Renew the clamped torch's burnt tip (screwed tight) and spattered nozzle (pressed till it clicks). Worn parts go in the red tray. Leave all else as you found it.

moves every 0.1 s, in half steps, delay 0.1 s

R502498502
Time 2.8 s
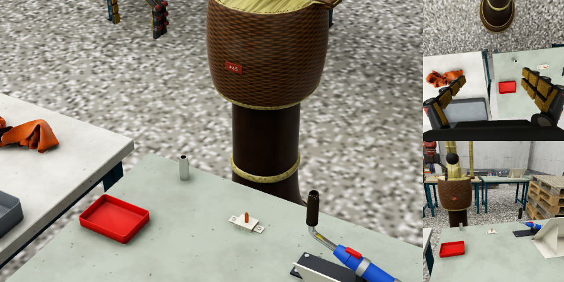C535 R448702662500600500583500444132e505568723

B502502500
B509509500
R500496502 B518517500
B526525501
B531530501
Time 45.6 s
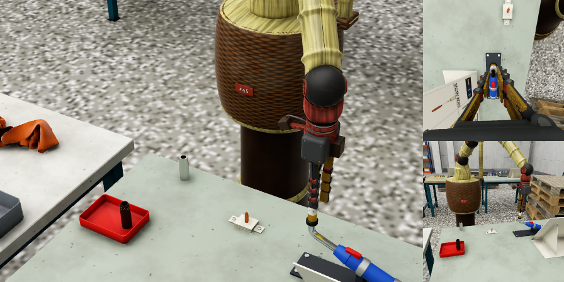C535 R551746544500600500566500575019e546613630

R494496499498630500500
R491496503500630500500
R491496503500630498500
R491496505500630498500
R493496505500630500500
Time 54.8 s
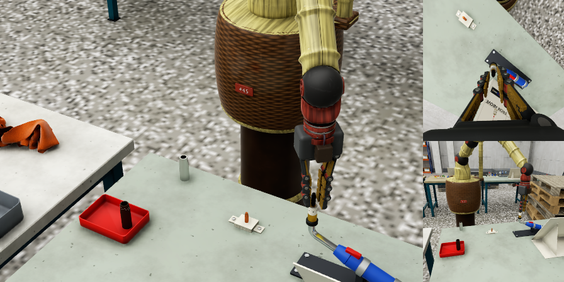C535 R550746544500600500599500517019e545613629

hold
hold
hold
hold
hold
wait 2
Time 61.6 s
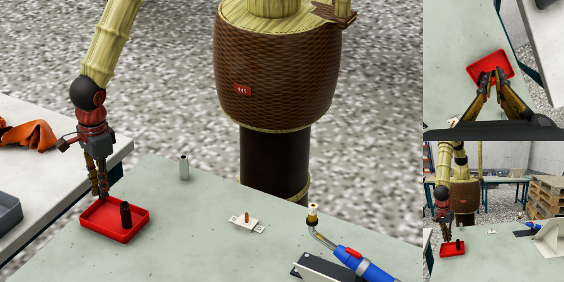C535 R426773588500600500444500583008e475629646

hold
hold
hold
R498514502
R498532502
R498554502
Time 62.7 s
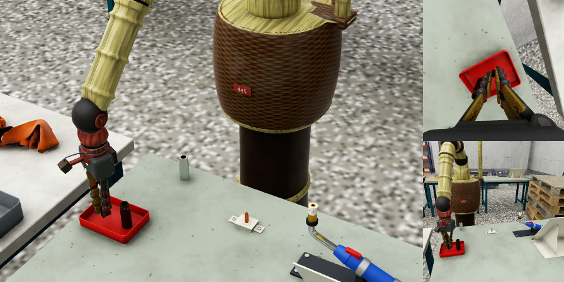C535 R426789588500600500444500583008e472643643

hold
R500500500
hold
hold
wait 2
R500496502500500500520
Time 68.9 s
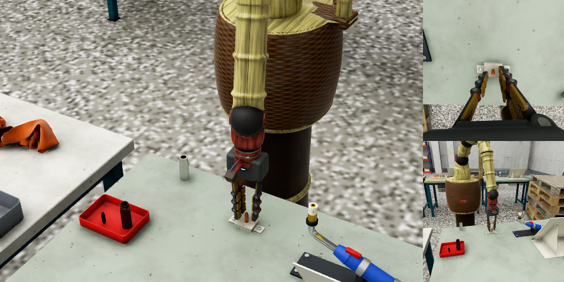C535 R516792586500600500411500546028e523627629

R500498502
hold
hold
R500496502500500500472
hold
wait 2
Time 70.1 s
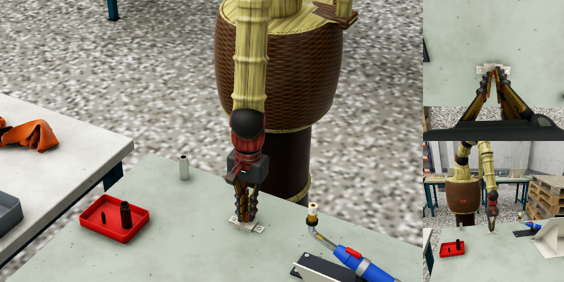C535 R516793586500600500411500546008e524627628

hold
hold
hold
R499488504
R499474504
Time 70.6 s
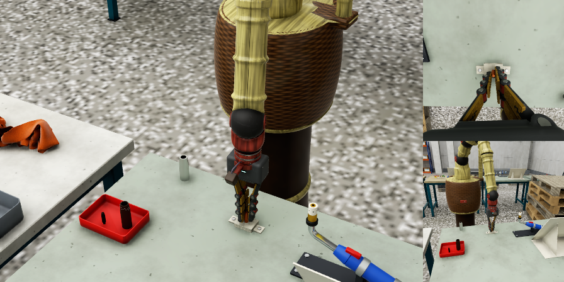C535 R516793586500600500411500546008e524627629

R502450500500498500500
R507426495500496500500
R517408484500494500500
R524396473500492500500
R534394465500490500500
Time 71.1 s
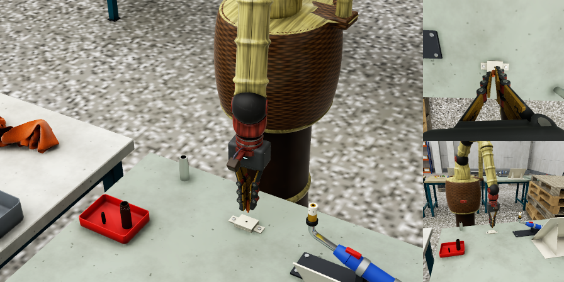C535 R518777584500600499410500544008e527613635

R539394457502488498500
R542396452502488498500
R544398450500486498500
R546402448500486500500
R551404447500488500500
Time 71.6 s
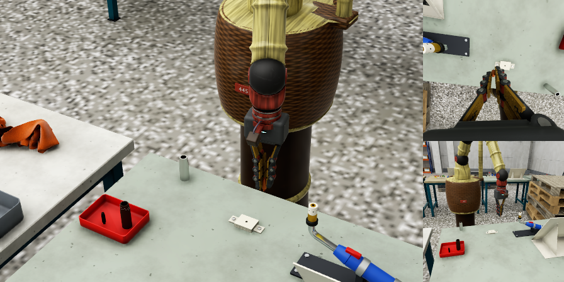C535 R528752572500600500406500534008e534601641

R555410442500488500500
R561420434500488498500
R566444429500488498500
R568474424500490498500
R561508434500492500500
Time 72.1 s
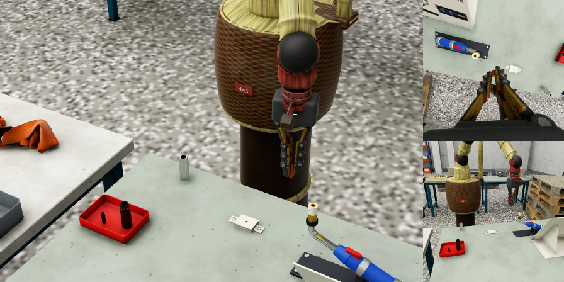C535 R545734553500600501403500523008e543601638

R539534455498494500500
R519544481
R504538499
R499524506
hold
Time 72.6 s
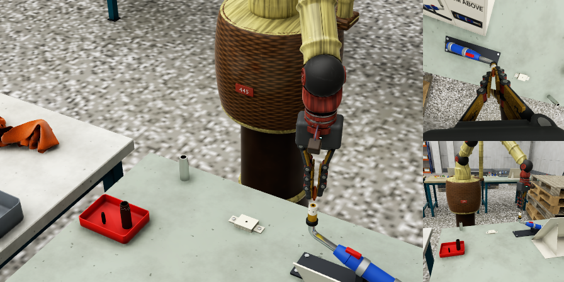C535 R551742547500600501402500521008e546610632

hold
hold
hold
hold
hold
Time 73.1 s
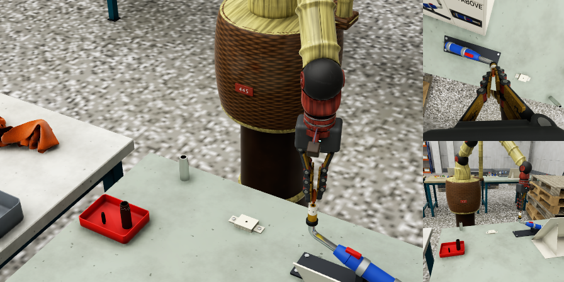C535 R551744547500600500402500521008e546610632

hold
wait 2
R499502504
R499506504
R499510506
R499508504
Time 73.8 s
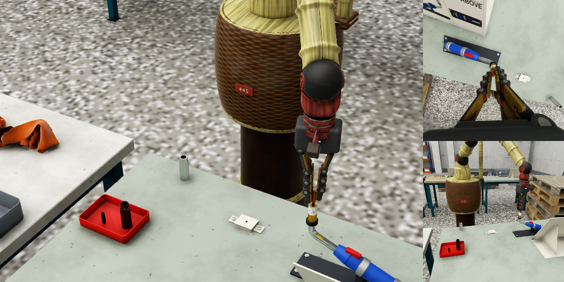C535 R551745547500600500402500521008e546611631

hold
hold
R499500504
R499502504500508500500
R502502502500548500500
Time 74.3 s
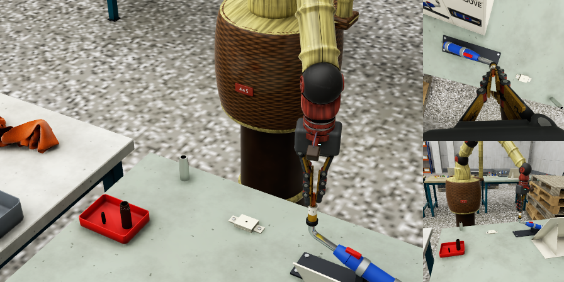C535 R551746547500600500402500522008e546612631

R504502501500596500500
R504502499500624500500
R504502499500630500500
R502502498500630498500
R501502496500630498500
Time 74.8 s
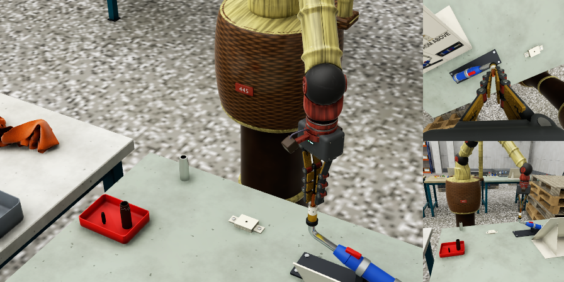C535 R552746546500600500462500593008e546613630

R498502498500630500500
R496502497500632500500
R496502497500632500500
R494502499500632500500
R494502499500630500500
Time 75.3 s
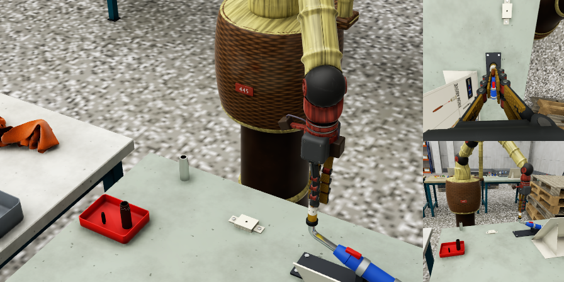C535 R551746544500600500567500574008e546614630

R492502501500630500500
R491502503500630500500
R491502505500632500500
R491502507500632500500
R493502507500630500500
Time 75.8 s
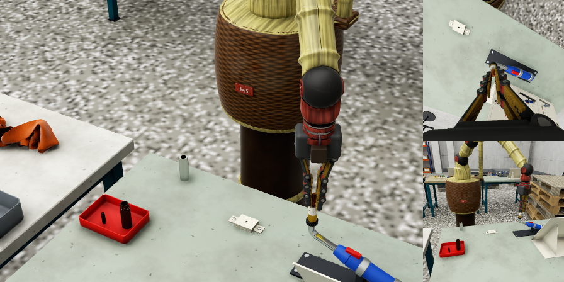C535 R550746544500600500596500472008e545614629

R493502509500630500500
R495502509500632500500
R496502512500632500500
R496502512500630500500
R498502512500630500500
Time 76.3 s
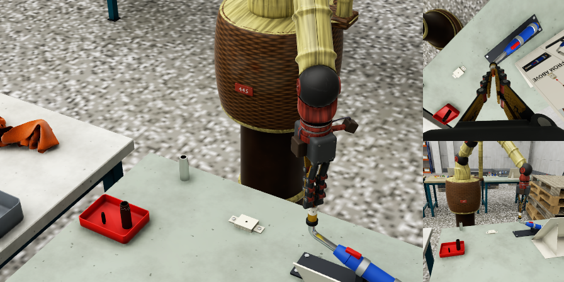C535 R549746545500600500518500402008e545613630

R500502512500632500500
R502502510500632500500
R502502510500632500500
R505502509500630500500
R505502507500622500500
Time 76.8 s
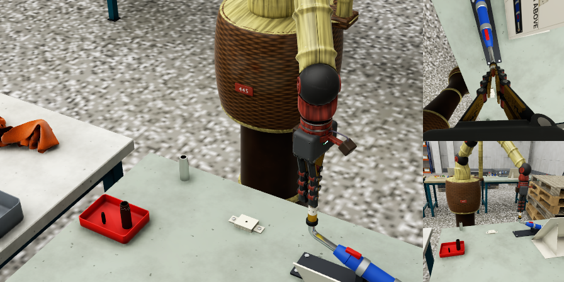C535 R549746547500600500419500441008e545613631

R503502507500582500500
hold
R499502504
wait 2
R499496504
R499490504
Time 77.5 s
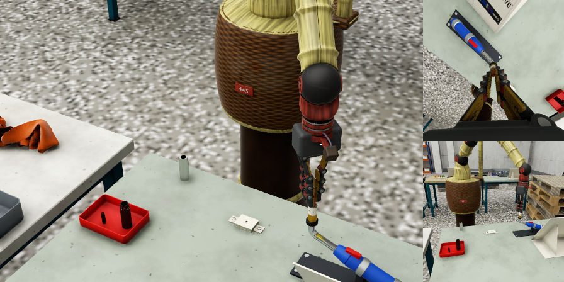C535 R550746547500600500404500473008e545612631

hold
hold
R499488504498502500511
Re501500482
R499488504500500500500
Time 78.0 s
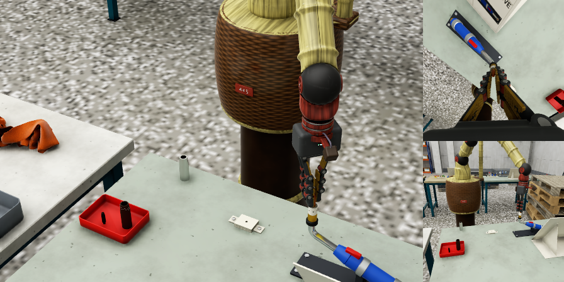C535 R550746547500600500403500474008e545611632

hold
hold
hold
R498500502500474500500
R496498499500426500500
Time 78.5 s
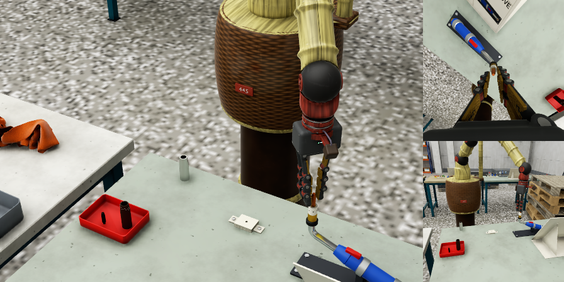C535 R550745547500600500405500469019e545611631

R494498499500388500500
R492496499500372500500
R494496499500370500500
R496496497498370500500
R499498496498370500500
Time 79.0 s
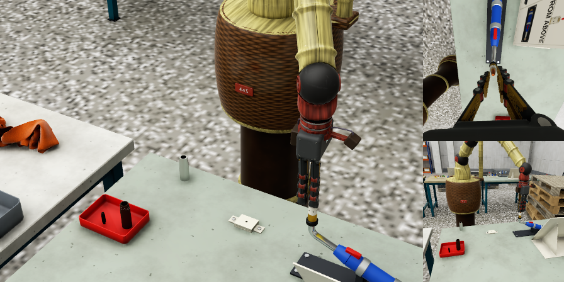C535 R549745546500600500479500402019e545612631

R501498496500370500500
R502496498500372500500
R502496498500372500500
R502496498500370500500
R504496499500370500500
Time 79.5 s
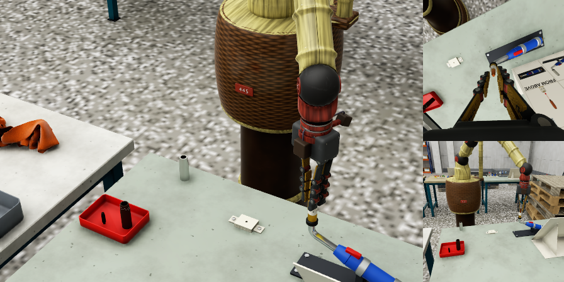C535 R549746544500600500579500438019e545613630

R506496501500370500500
R508496503498370500500
R507498505498370500500
R507496505500372500500
R505496507500372502500
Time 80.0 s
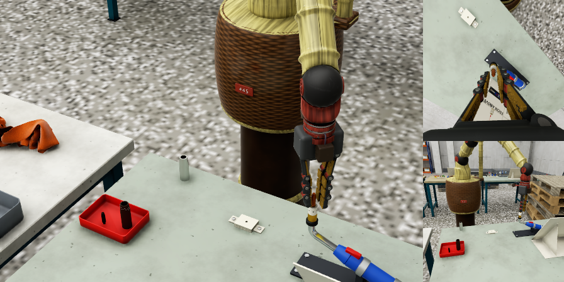C535 R551746544500600500585500553019e546614630

R505498509500370502500
R502498510498370500500
R502496510500370500500
R500496510500370500500
R500496510500370500500
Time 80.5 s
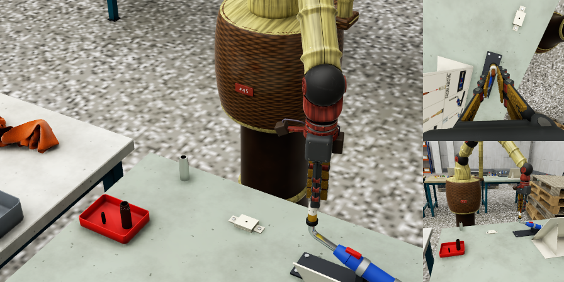C535 R552746545500600500500500600019e546613631

R498498510500372500500
R495496509498372500500
R495496507498370500500
R493494507500370500500
R495496507500396500500
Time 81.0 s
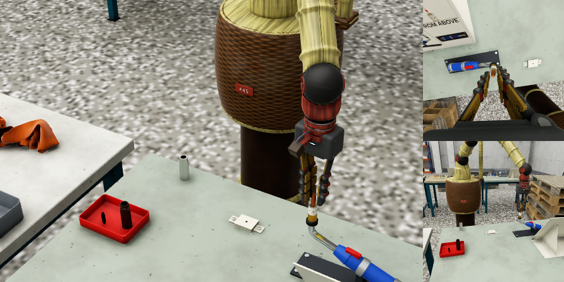C535 R551746547500600500410500544019e546612631

R497496506500444500500
hold
R499496504
hold
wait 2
Re502500484
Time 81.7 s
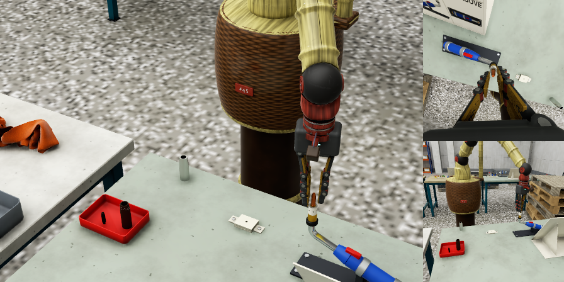C535 R550746547500600500402500520019e545612631

R499496506
hold
hold
hold
R500494502500500500481
Re502504486
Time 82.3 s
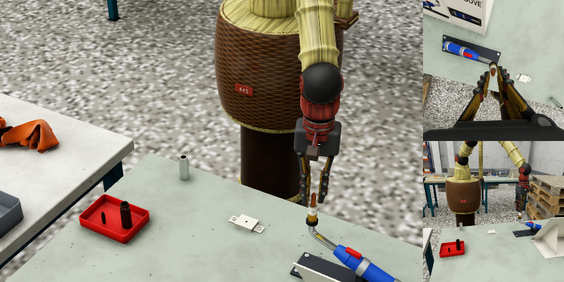C535 R550746547500600500402500520019e546612631

hold
R499498504
hold
hold
hold
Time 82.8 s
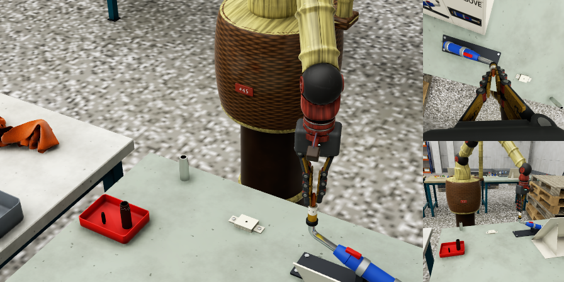C535 R551746547500600501402500520009e546611631

hold
hold
hold
hold
hold
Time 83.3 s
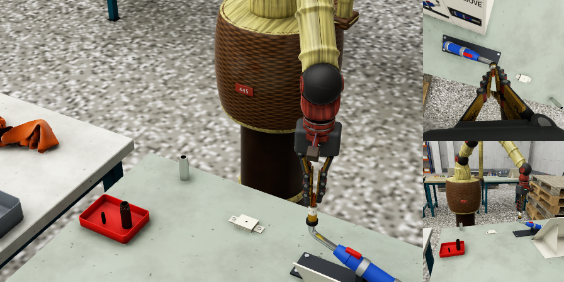C535 R551746547500600500402500520008e546611631

R499494504500526500500
R502494502500574500500
R504494501500614500500
R504494499500628500500
R502494498500630500500
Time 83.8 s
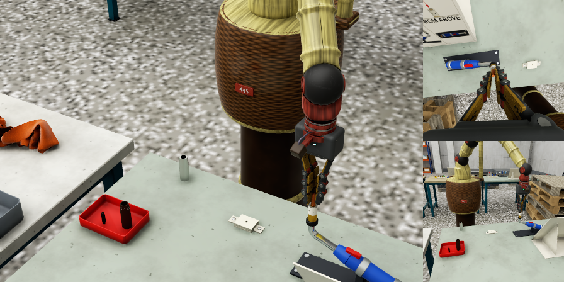C535 R551746547500600500434500575008e546612631

R500494498500630500500
R498494498500630500500
R496494497500630500500
R496494497500630500500
R494494499500630500500
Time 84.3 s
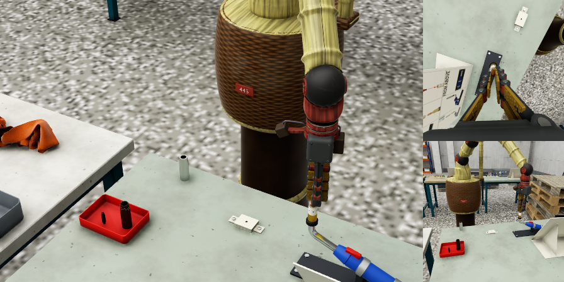C535 R552746545500600500539500592008e546613630

R492494499500630500500
R492494501500630500500
R491494503500630500500
R491494505500630500500
R491494507500630500500
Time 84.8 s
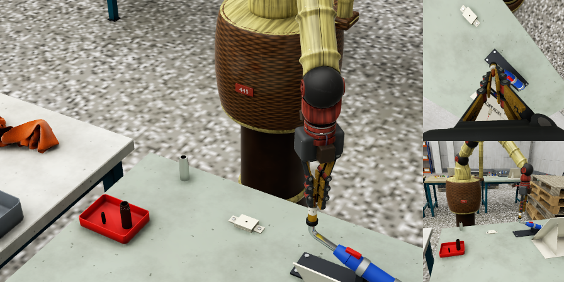C535 R550746544500600500600500505008e545613630

R491494507500630500500
R493494509500630500500
R492494511500630500500
R494494511500630500500
R496494512500630498500
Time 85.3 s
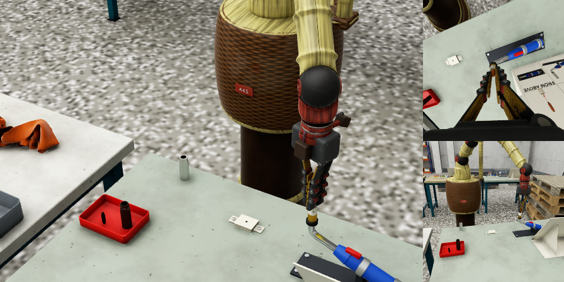C535 R549746545500600500538500408008e545613630

R498494512500630498500
R498494512500630500500
R500494512500630500500
R502494510500628500500
R505494509500628498500
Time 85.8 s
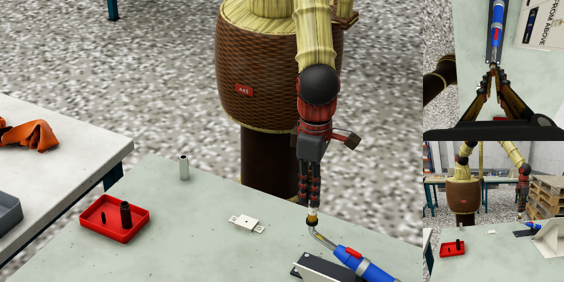C535 R549746546500600500442500418008e545612631

R505494509500630498500
R503494507500604500500
R501494504500556500500
hold
hold
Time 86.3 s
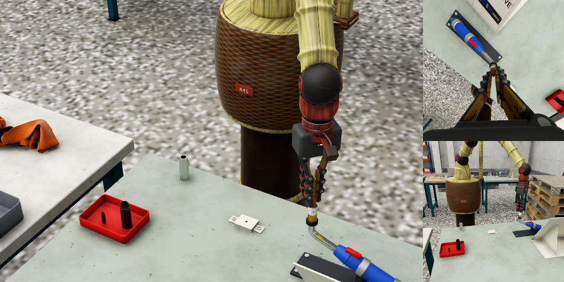C535 R550746547500600500403500474008e545612631

hold
R499494504500500500511
hold
hold
hold
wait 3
